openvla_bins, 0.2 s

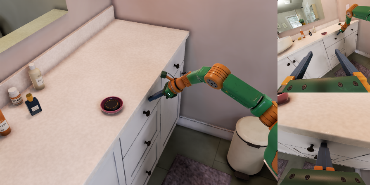R 60 30 1216, -69 38 62, 31 -61 73, 0. L 261 297 597, -59 -32 74, 81 -25 53, 80. Camera 918, -4 -76 -64

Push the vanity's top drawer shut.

127 127 128 128 128 128 2 129 128 127 128 128 128 255
